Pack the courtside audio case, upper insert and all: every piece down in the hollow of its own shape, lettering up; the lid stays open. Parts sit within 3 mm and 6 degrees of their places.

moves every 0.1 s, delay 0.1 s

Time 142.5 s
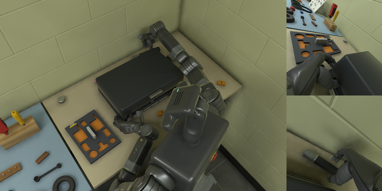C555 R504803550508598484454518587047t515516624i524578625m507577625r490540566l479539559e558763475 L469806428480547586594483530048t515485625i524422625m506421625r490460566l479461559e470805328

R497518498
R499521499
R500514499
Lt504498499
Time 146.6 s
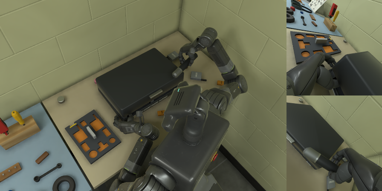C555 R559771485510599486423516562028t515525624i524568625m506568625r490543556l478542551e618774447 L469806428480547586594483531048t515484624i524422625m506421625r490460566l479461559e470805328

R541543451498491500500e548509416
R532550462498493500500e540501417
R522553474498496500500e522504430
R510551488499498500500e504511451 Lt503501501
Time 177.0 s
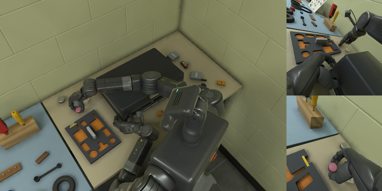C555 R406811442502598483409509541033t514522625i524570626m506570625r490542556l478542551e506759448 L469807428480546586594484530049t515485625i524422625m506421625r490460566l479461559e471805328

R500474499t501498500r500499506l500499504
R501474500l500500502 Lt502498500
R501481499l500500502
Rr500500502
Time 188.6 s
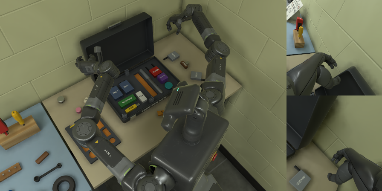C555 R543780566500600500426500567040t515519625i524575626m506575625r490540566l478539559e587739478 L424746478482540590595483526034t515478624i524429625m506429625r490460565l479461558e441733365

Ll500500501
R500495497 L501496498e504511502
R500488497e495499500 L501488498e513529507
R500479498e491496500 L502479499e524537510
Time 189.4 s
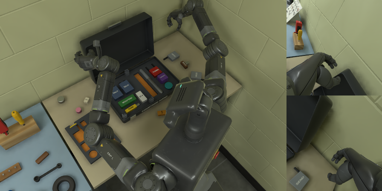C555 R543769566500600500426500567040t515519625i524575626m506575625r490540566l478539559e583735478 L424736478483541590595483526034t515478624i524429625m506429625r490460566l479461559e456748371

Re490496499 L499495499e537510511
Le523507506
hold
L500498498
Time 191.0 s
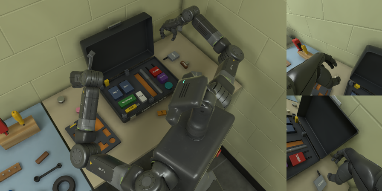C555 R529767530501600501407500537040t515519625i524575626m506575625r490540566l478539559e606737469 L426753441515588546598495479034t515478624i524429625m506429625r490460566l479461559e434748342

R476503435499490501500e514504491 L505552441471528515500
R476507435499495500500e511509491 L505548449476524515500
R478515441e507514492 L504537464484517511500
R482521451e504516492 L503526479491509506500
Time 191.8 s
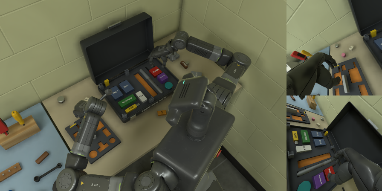C555 R516779493500600500403500525040t515519625i524575626m506575625r490540566l478539559e611744463 L428779414500600500581500442034t515478624i524429625m506429625r490460566l479461559e430752325

hold
hold
B500501498
B502503488
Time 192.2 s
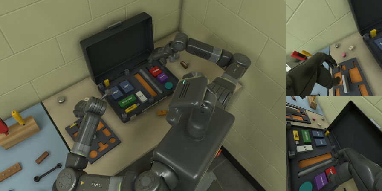C555 R515779492500600500403500525040t515519625i524575626m506575625r490540566l478539559e611744463 L428779414500600500581500442034t515478624i524429625m506429625r490460566l479461559e430752325

B506506471
B510510453
B513513440
B514515434
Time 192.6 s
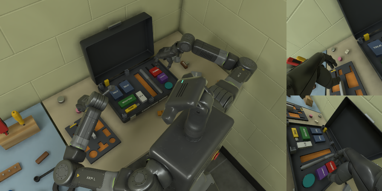C555 R528779493500600500407500537040t515519625i524575626m506575625r490540566l478539559e619744453 L432779426500600500573500432034t515478624i524429625m506429625r490460566l479461559e422752337

B514515435
B512513442
B510510452
B507506469
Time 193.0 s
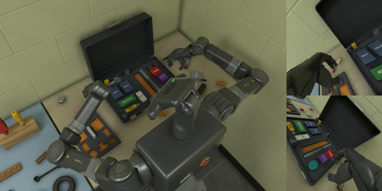C555 R544779491500600500415500552040t515519625i524575626m506575625r490540566l478539559e628744436 L438779442500600500561500421034t515478624i524429625m506429625r490460566l479461559e414752356

hold
hold
hold
hold
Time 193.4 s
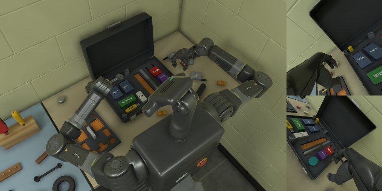C555 R547779492500600500416500554040t515519625i524575626m506575625r490540566l478539559e629744434 L440779444500600500559500419034t515478624i524429625m506429625r490460566l479461559e413752359

hold
hold
hold
hold
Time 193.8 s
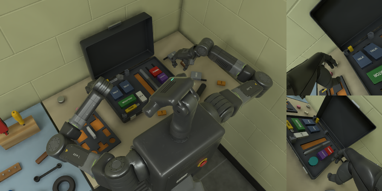C555 R547779491500600500416500554040t515519625i524575626m506575625r490540566l478539559e629744434 L439779444500600500559500419034t515478624i524429625m506429625r490460566l479461559e413752359

hold
R502499496t500497500i500503500m500503500
R506500491t500493500i500507500m500507500
R516506480
R527514469
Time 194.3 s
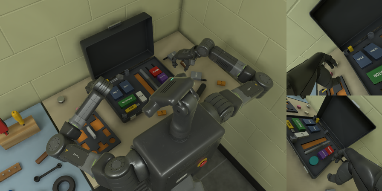C555 R548779490500600500416500554046t515516625i524578626m506578625r490540566l478539559e630745433 L439779444500600500559500419034t515478624i524429625m506429625r490460566l479461559e413752359

R538526458
R543536453
R542542454
R534541462
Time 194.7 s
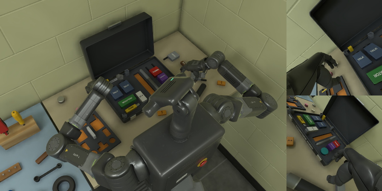C555 R564791473500600500416500554054t515512625i524581626m506582625r490540566l478539559e635763401 L439779444500600500559500419034t515478624i524429625m506429625r490460566l479461559e413752359

R521533475
R510524487
R503512496
R500504499500500500500
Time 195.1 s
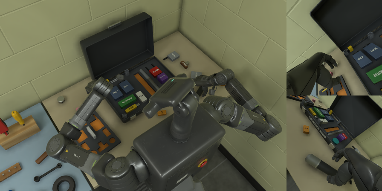C555 R572804464500600500416500554054t515512625i524581626m506582625r490540566l478539559e635766388 L440779444500600500559500419034t515478624i524429625m506429625r490460566l479461559e413752359

R499500500
hold
hold
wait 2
R499499501
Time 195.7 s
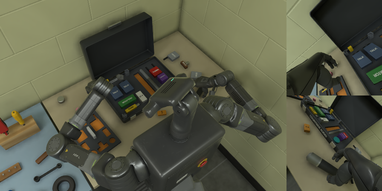C555 R572804464500600500416500554054t515512625i524581626m506582625r490540566l478539559e634766388 L440779444500600500559500419034t515478624i524429625m506429625r490460566l479461559e413752359

hold
hold
hold
R498507500t500507500i500495500m500495500
R498515500
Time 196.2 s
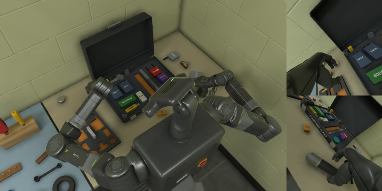C555 R572805464500600500416500554054t515513625i524581626m506581625r490540566l478539559e634766389 L440779444500600500559500419034t515478624i524429625m506429625r490460566l479461559e413752359

R499517500t500506500i500495500m500495500
R499513500t500505500i500494500m500495500
R499507500t500504500i500494500m500495500
Rt500504500i500494500m500495500
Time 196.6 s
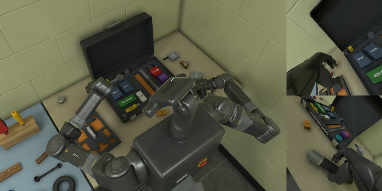C555 R572811464500600500416500554038t515521625i524574626m506574625r490540566l478539559e633768388 L440779444500600500559500419034t515478624i524429625m506429625r490460566l479461559e413752359

Rt500504500i500494500m501495500
Rt500505500i500493500m501495500
Rt500500499i500496500m500495500
Rt500503499m500499499
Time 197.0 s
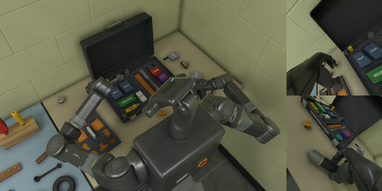C555 R572811464500600500416500554030t515523625i524568626m507568626r490540566l478539559e633768388 L439779444500600500559500419034t515478624i524429625m506429625r490460566l479461559e413752359

Rt501512497i499494498m500497498r500500499l500500499
Rt502522495i498491497m500494497r500500497l500500497
Rt502526493i498488496m499490497l501500497
Rt502524493i498487496r500500497
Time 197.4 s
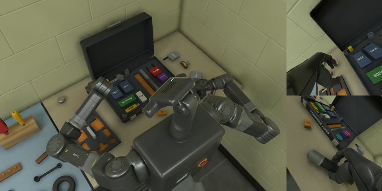C555 R572812464500600500416500554027t515525624i524567626m507568625r490540563l478540557e633768388 L440779444500600500559500419034t515478624i524429625m506429625r490460566l479461559e413752359

Rr500500497l501501498
R499494500l501501498
R499487500r500500497l500500498
R495477501500497500500m500490496l500500498
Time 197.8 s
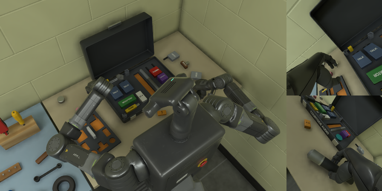C555 R572810465500600500416500554027t515525624i524567626m506568625r490540560l479540554e634768388 L440779444500600500559500419034t515478624i524429625m506429625r490460566l479461559e413752359

R487466503500494500500r500501497l500500498
R473460507500488500500
R457459512500481500500l500501498
R449466514500477500500r499501499
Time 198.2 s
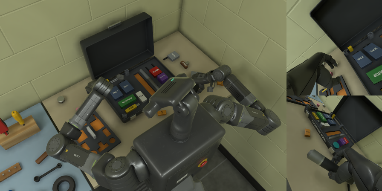C555 R562795467500600500408500539027t515525624i524567626m506567625r490541558l479541552e635762403 L440779444500600500559500419034t515478624i524429625m506429625r490460566l479461559e413752359

R451478514500478500500
R454487512500479500500
R458492511500481500500r500501499l500501500e481478552
R462495511500482500500e475493542
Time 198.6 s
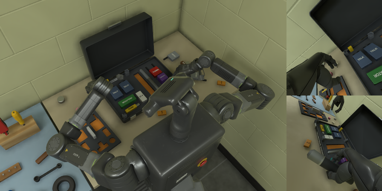C555 R543789473501600500401501510027t515525624i524567626m506567625r490542557l478542551e630751429 L439779444500600500559500419034t515478624i524429625m506429625r490460566l479461559e413752359

R464498510500484501500e464518531
R463499510500483501500e454535524
R454499512500479501500e436540527
R442499515500474501500e423528534
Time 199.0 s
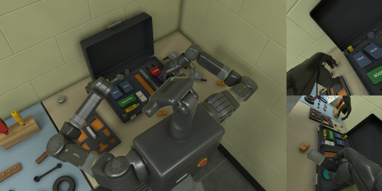C555 R528790477500600499401500484027t515525624i524567626m506567625r490542556l478542551e610762441 L440779444500600500559500419034t515478624i524429625m506429625r490460566l479461559e413752359

R436502516501471500500e421510536
R438508516501471500500e425498531
R451516513501477500500
R465523508501484501500
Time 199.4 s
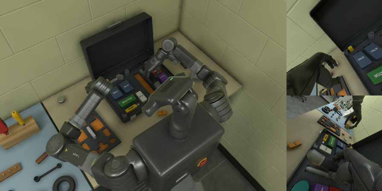C555 R503794484501600499415500448027t515525624i524567626m506567625r490542556l478542551e580764453 L439780444500600500559500419034t515478624i524429625m506429625r490460566l479461559e413752359

R482522504501491501500
R494517501
R500509500
hold
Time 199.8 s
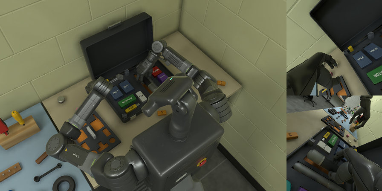C555 R499802485500600500419500441027t515525624i524567626m506567625r490542556l478542551e573765453 L439779444500600500559500419034t515478624i524429625m506429625r490460566l479461559e413752359

hold
R499498499
hold
R500499498
R500502498
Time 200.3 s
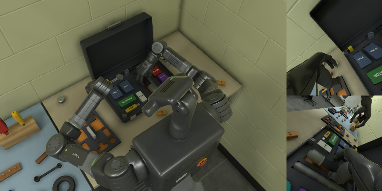C555 R498802485500600500419500441027t515525624i524567626m506567625r490542556l478542551e573765453 L439779444500600500559500419034t515478624i524429625m506429625r490460566l479461559e413752359

R500505498
R499503498
hold
hold
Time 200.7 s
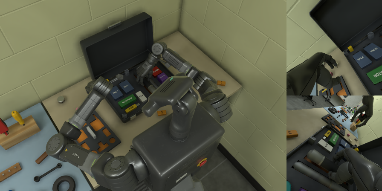C555 R498804485500600500419500442027t515525624i524567626m506567625r490542556l478542551e573766453 L439779444500600500559500419034t515478624i524429625m506429625r490460566l479461559e413752359

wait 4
R501497498
hold
hold
hold
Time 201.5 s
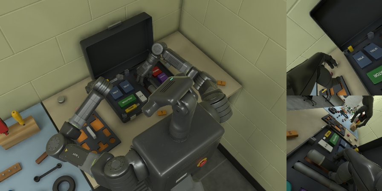C555 R499804485500600500419500442027t515525624i524567626m506567625r490542556l478542551e573766453 L439779444500600500559500419034t515478624i524429625m506429625r490460566l479461559e413752359

R500499498
R501501498
R501503498500499500500
R501503499
R500503498
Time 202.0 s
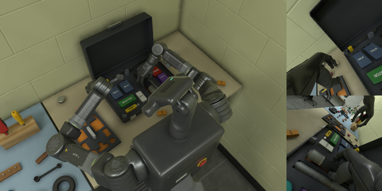C555 R499805485500600500419500441027t515525624i524567626m506567625r490542556l478542551e574766452 L439779444500600500559500419034t515478624i524429625m506429625r490460566l479461559e413752359

R500504499
R500503498
hold
R500499499
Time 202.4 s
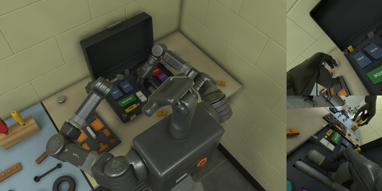C555 R499807485500600500419500441027t515525624i524567626m506567625r490542556l478542551e573767452 L439779444500600500559500419034t515478624i524429625m506429625r490460566l479461559e413752359

R500499499
hold
Rt502520494i499489497m499492497r500501499
R500500499t501509498i500495499m500496499
Rt500499500i500501500m500501500r500499500
Rt500499500r500499500
Rt500499500i500502500m500502500
R500499499t500498500i500503500m500502500
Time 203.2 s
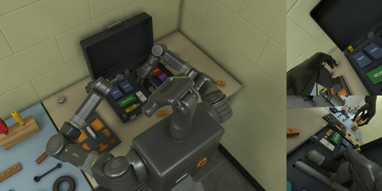C555 R499807485500600500419500441031t515523624i524568626m506569625r490542556l478542551e573767452 L439779444500600500559500419034t515478624i524429625m506429625r490460566l479461559e413752359

R500498499t500496500i500506500m500504500r500500501
R500491499t500496500i500507500m500504500r500500503l500500503
R500482498t500498500i500504500r500499504l501498505
R500480499i500501500r500499507l501497506
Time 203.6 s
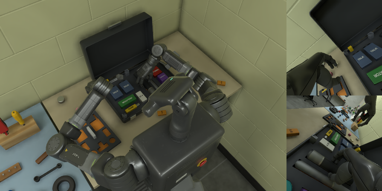C555 R499805485500600500419500441040t515519624i524575626m506573625r490542558l478542553e573766453 L439779444500600500559500419034t515478624i524429625m506429625r490460566l479461559e413752359

R500485499t500501500i500499500r500499505
R500491499r500499504l500500502
Rr500500502l500500502
Rr500500502
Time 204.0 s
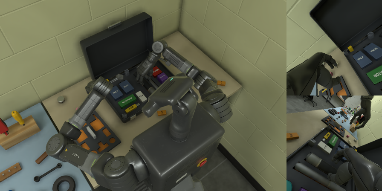C555 R499800485500600500419500441039t515520624i524574626m506574625r490540564l479540558e573765453 L439779444500600500559500419034t515478624i524429625m506429625r490460566l479461559e413752359

hold
hold
R498496496t500502500i500498500m500499500 L496499496
R493493491t501507499i500496499m500497499r500500499l500500499 L490499491
R483491480t500502500i500498500m500499500r499500500l501500500 L475499481
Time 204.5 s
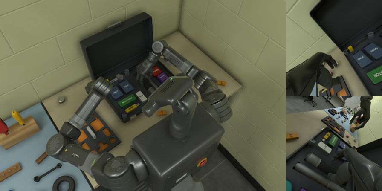C555 R498800484500600500419500441037t515521624i524573626m506573625r490540566l479539559e573765453 L438779443500600500559500419034t515478624i524429625m506429625r490460566l479461559e412752357

R473491469t500499500r500500501 L461499471
R463493457500499500500i500501500r500500501l500500501 L448499462
R458496451 L442499457e478491442
R455499448500499500500 L439499456e480485438
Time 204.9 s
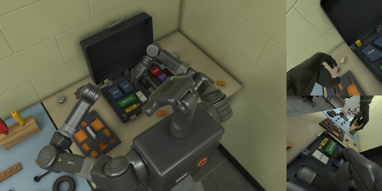C555 R486797471500600500420500440035t515522624i524572625m506572625r490540566l479539560e567769451 L421779431500600500559500419034t515478624i524429625m506429625r490460566l479461559e404750337

R455499448500499500500 L441499456
R455499448 L446498461
R455499448500499500500 L454499467
R456499448500498500500 L471499478
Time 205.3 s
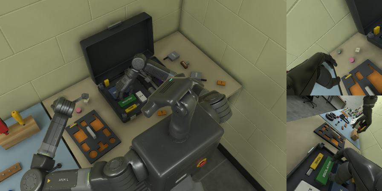C555 R468797449501600500421501439036t515521624i524572625m506572625r490540566l478539560e553772446 L398779414500600501559500419034t515478624i524429625m506429625r490460566l479461559e399744315

R456499448 L485499488
R457500449500499501500
R457499449
R456499449500499501500 L502499500
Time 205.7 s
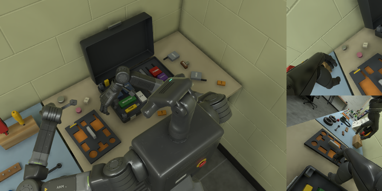C555 R449797428501600500422501438036t515521624i524572625m506572625r490540566l478539560e536773439 L391779410500600500559500419034t515478624i524429625m506429625r490460566l479461559e399743312

R458500451e461491481
R464504457500499501500e468486489
R472507467e476484496
R484509480e486489499
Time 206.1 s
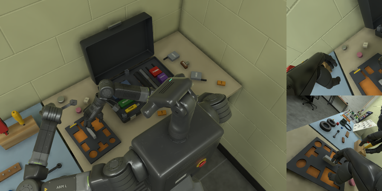C555 R432799408501600500423501437036t515521624i524572625m506572625r490540566l478539560e522768433 L391780409500600500559500419034t515478624i524429625m506429625r490460566l479461559e399743312

R494508491e494494501
R500505498
hold
hold
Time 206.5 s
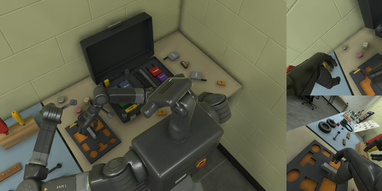C555 R429802405500600500423500437036t515521624i524572625m506572625r490540566l478539560e521767433 L391780410500600500559500419034t515478624i524429625m506429625r490460566l479461559e399743312

hold
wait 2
L502498500
R502499501 L503498501
hold
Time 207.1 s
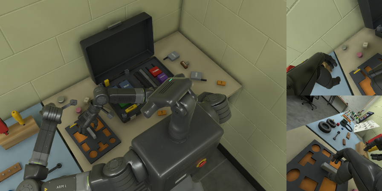C555 R429802405500600500423500437036t515521624i524572625m506572625r490540566l478539560e521767433 L392779410500600500559500419034t515478624i524429625m506429625r490460566l479461559e399743312

hold
hold
R502508499t500503500i500498500m500497500e500498502
R502516499500499500500t500505500i500496500m500495500e501497504
